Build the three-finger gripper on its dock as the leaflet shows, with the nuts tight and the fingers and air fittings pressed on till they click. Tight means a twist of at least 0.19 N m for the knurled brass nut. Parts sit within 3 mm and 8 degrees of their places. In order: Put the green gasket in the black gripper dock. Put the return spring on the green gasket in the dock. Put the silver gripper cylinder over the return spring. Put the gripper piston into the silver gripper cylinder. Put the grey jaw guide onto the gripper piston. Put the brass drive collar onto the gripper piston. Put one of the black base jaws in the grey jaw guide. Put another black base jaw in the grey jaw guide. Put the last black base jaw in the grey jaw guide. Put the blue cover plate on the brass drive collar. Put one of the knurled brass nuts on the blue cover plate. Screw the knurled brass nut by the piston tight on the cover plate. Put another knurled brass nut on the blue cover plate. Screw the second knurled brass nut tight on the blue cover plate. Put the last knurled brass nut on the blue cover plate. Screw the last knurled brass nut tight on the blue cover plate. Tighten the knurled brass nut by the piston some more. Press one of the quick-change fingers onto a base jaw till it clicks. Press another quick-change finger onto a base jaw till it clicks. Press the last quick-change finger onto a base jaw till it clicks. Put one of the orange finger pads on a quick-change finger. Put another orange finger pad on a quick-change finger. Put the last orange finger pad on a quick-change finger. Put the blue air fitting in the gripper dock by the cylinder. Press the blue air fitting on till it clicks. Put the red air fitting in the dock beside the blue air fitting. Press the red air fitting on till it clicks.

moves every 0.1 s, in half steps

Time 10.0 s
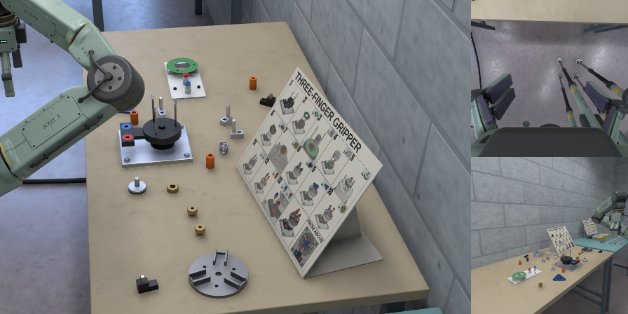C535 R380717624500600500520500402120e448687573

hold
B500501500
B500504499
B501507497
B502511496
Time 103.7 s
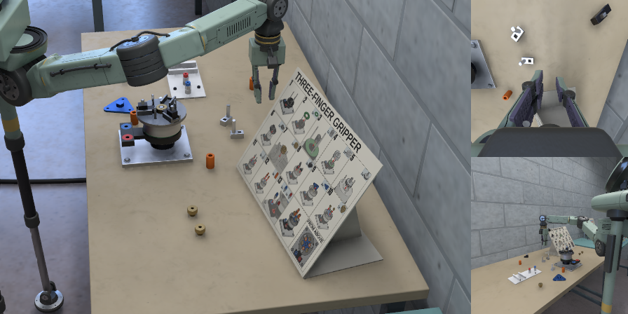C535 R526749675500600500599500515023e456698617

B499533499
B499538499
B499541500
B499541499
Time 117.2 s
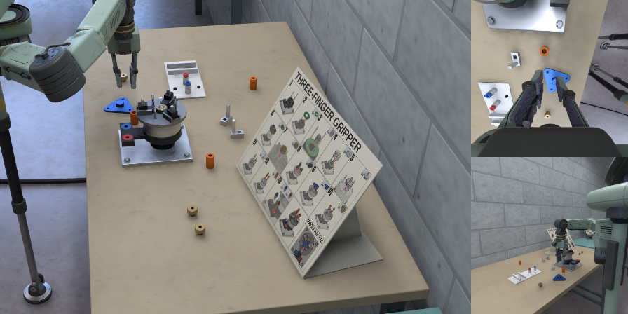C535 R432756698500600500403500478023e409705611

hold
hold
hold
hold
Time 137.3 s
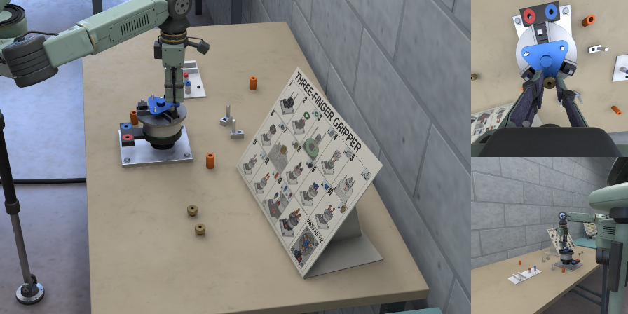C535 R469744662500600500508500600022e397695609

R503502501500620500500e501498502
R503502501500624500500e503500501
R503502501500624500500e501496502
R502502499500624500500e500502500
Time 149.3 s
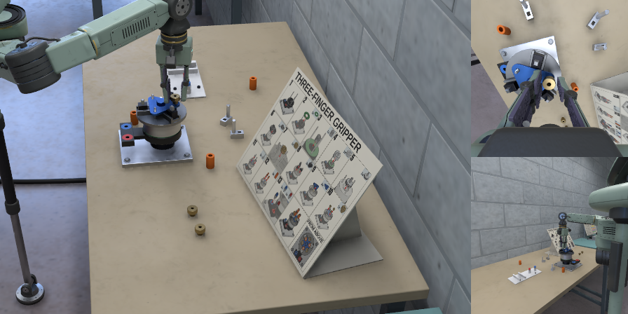C535 R469745662500600500600500506028e398698608

R499500498498376501500
R500500500500376500500e512524497
R501500502500376500500e506514498
R500500500500374500500e504510498
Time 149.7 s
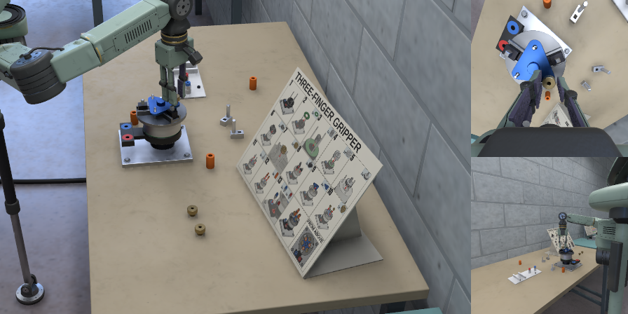C535 R469745662500600500559500581028e401704607

R498500501500376500500e500500500
R498500501500376500500e498496501
R500500500500376500500e496492502
R500500500500378500500
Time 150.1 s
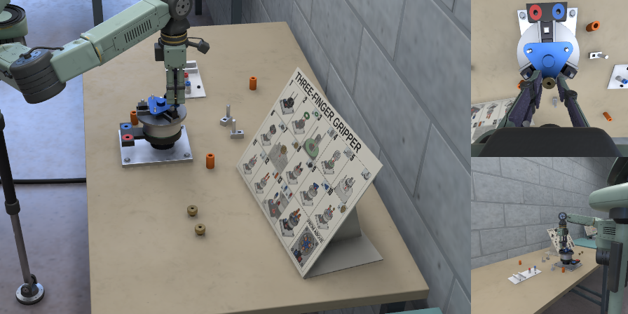C535 R469745662500600500475500597028e400704607

R500500500500376500500e498494501
R500500500500374500500
R499500498500374500500e494488501
R500502500500374500500
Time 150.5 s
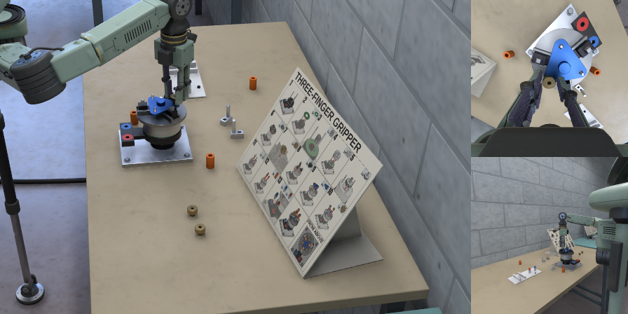C535 R469745662500600500410500543028e401704607

R499500498500376500500e496494500
R500500500500374500500e500500500
R500498500500378500500e500498500
R500500500500374500500e502504499
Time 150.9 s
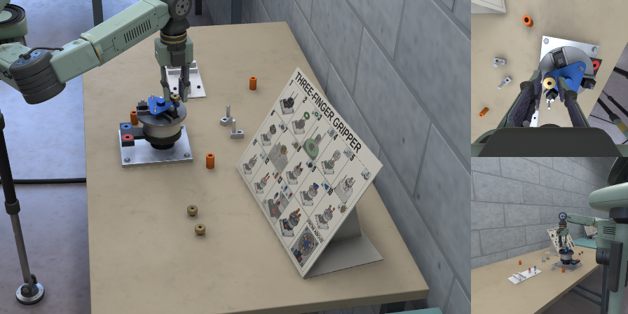C535 R469745662500600500409500458028e400704607

R500500500500376500500e500500500
R500500500500374500500e498496501
R500500500500376500500e503504501
R502500499500378500500e500500500
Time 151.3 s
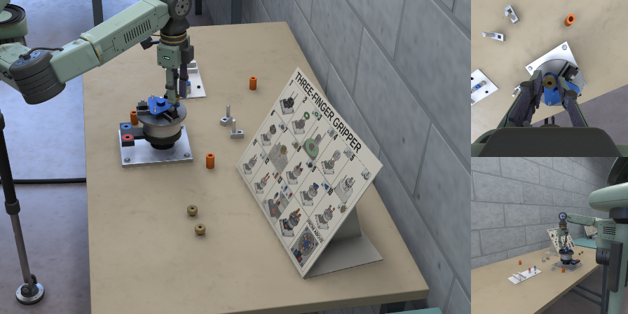C535 R469745662500600500475500403028e400704607

R502500499500376500500e504508500
R500500500500384500500
R500502500500424500500
R500500500498468501500
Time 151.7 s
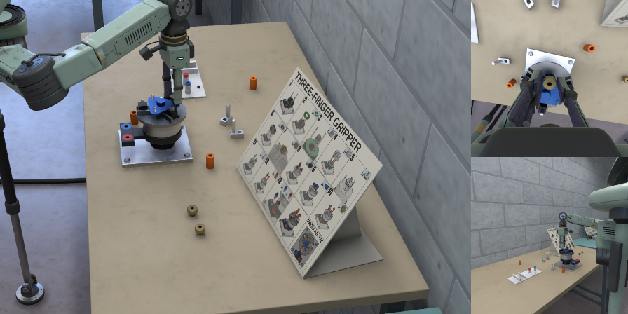C535 R469745662500600500540500408028e402707607

hold
hold
R500502500500550500487
R500502500500598500500
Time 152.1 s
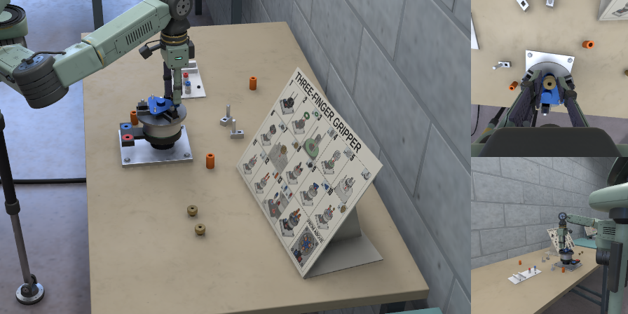C535 R469745662500600500520500402025e402706607

R499500498500622500500e480456504
R498498501502622499500
R498498501500622500500
R498498501500622500492
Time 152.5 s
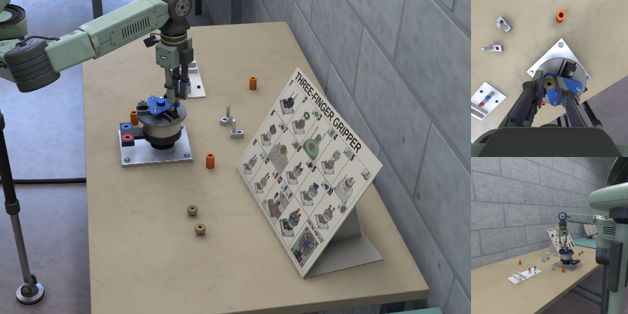C535 R469745662500600500438500421022e398698608

R498498501500622500500e494488502
R498498501500622500500e498498501
R499498503500624500500e502504499
R499498503500622500500e501496502
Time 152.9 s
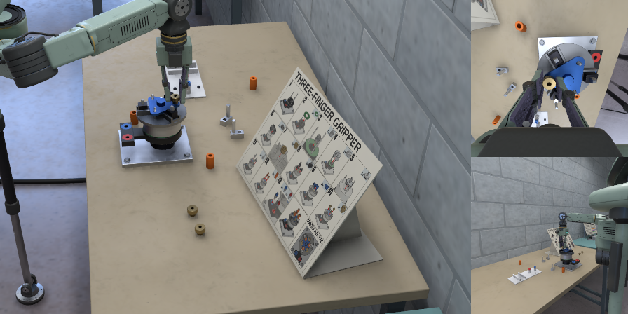C535 R469745662500600500400500496022e397695609

R501498502500624500500e500500500
R501498502500624500500e502504499
R501498502500622500500e502502499
R501498502500624500500e502502499
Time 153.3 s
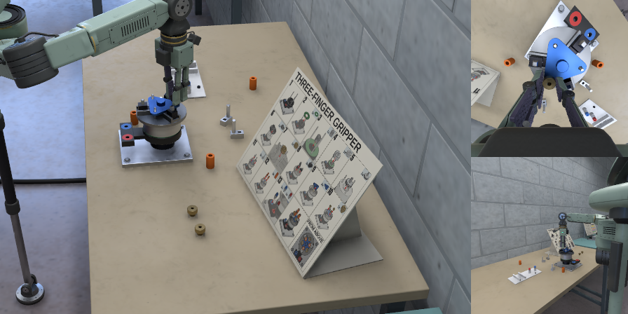C535 R469745662500600500432500573022e397696609

R501498502500622500500e498496501
R501498502500624500500e500500500
R501498502499622498500e498496501
R501498502499624498500e500500500
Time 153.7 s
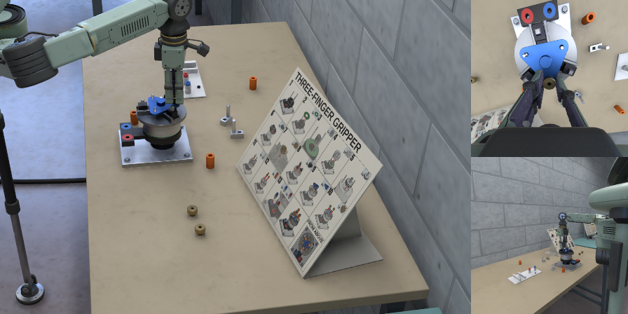C535 R469745662500600500512500599022e397695609

R501498502500622500500e499494503
R501498502500622500500e504506500
R498500501500624500500e498498501
R499500503500624500500e502504499
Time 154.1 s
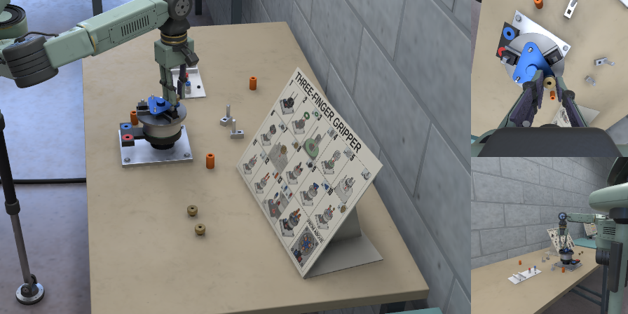C535 R469745662500600500583500555022e397695609

R501500502500624500500e498494501
R501500502500624500500e502504499
R501500502500624500500e496492502
R501500502502616499500
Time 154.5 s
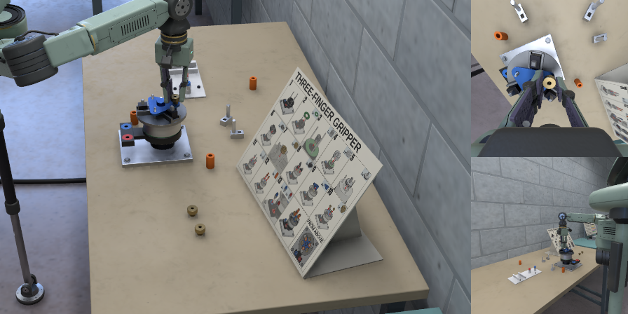C535 R469745662500600499596500473022e397695609

R501500502502574499500
R501500502500532500500
hold
hold
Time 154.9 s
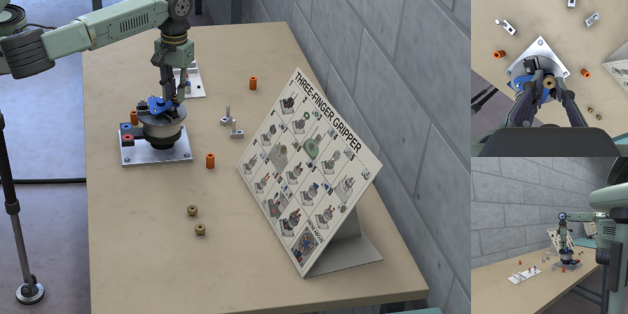C535 R469745662499600500587500451022e396691610

hold
R501502502502498499510
R501502502502498499508
hold
R500502500500500500500
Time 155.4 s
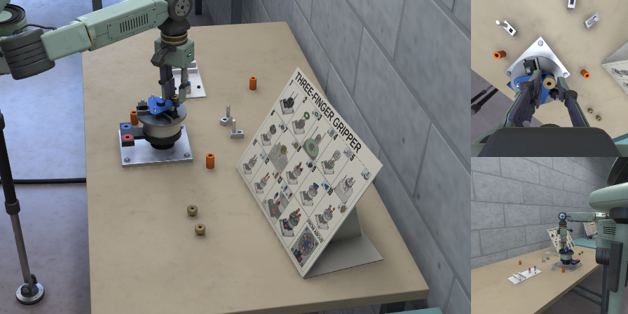C535 R469745662500600500587500451030e396692610

hold
hold
R500494500
R500484500
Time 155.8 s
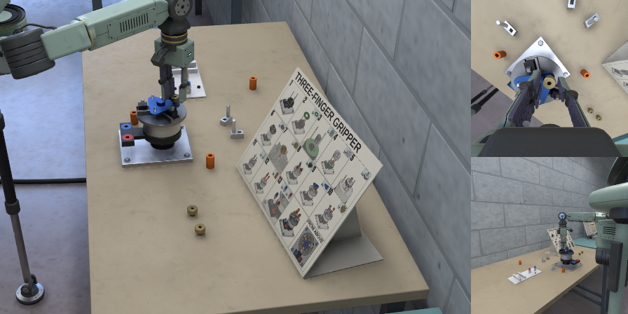C535 R469744662500600500587500451030e396691610

R500476500
R500470500500496500500
R500462500500482500500
R500456496500464500514e505502502
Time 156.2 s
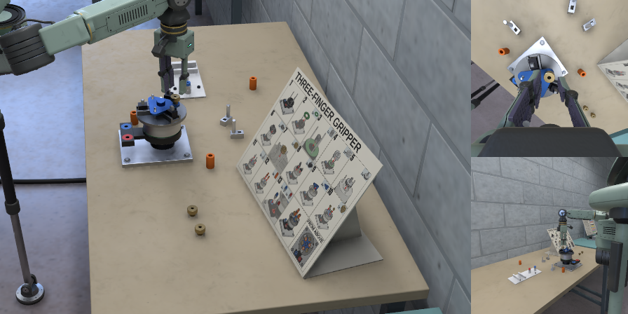C535 R469737662500600500591500458030e396689611

R505462476500446500500e504516494
R510478452500436500500e503528486
R514504435500428500500
R513522429500424500500
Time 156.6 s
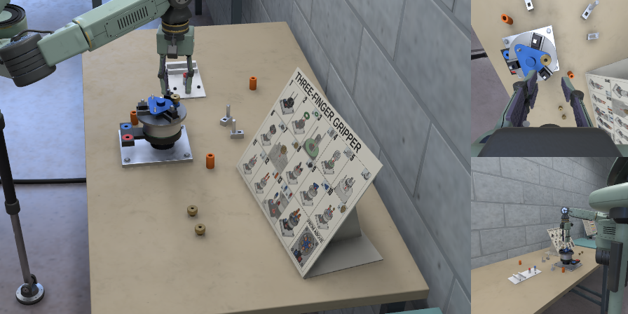C535 R471734652500600501600500504044e396694609

R514534426500424500500
R514536426497426499500
R514540425497422499500e482522484
R513538429500424500500e484516487
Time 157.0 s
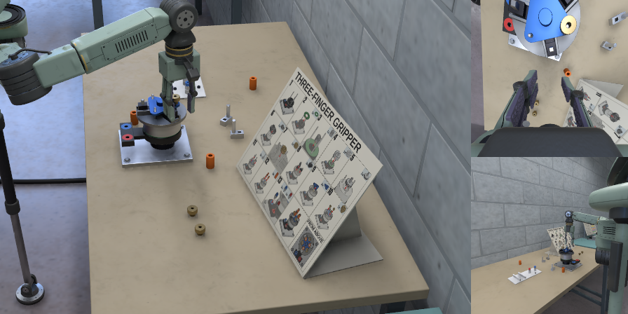C535 R474742637500600500584500554044e394703604

R514538426500422500500e486518488
R513538429499424498500e487514490
R512540427497424499500e485512491
R512538427499424498500
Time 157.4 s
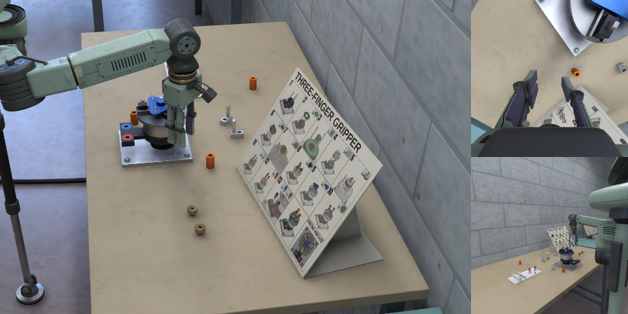C535 R477750622500600500544500590044e391706602

R515538428500422500500
R515540428500422500500
R515540428499422498500
R513538429499422498500
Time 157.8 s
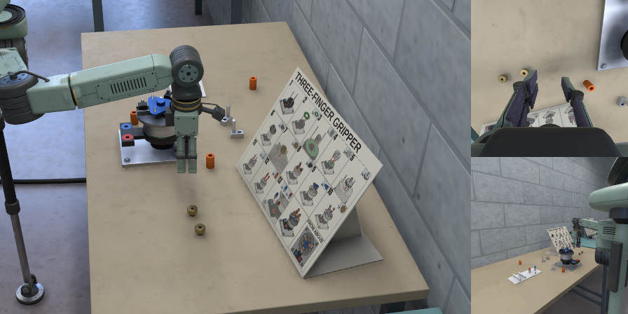C535 R480758607500600501491499600044e391713600

R514538431497424499500
R515540433497424499500
R512542441500432500500
R508536453500444500500
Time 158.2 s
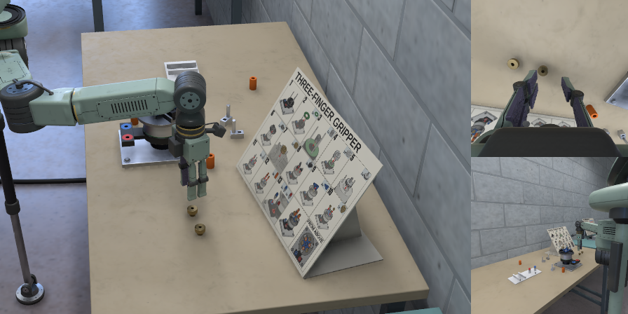C535 R482766594499600501444499583044e393718600

R505532472499458498500
R503526488497470499500
R500518496497480499500
R500510500
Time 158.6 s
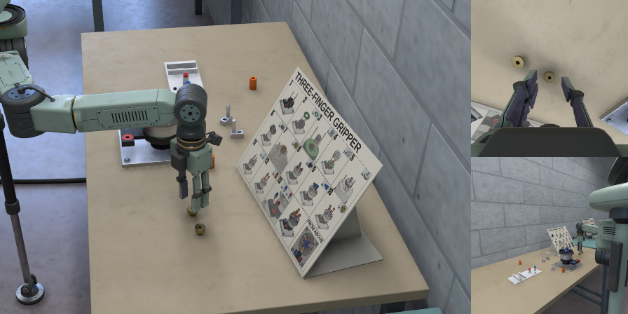C535 R483771591500600500429500570044e394721600

R500504500500496500500
hold
hold
hold
R500512500
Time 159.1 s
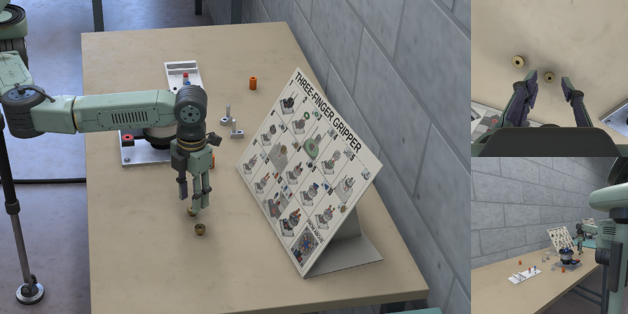C535 R483771591500600500428500569044e394721600

R501524502
R500528500
R500522500
R499514498
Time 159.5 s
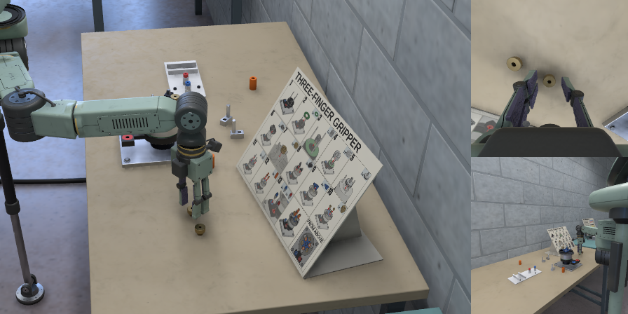C535 R483776591500600500428500569044e394724600

R500508500
hold
R500502500500500500471
hold
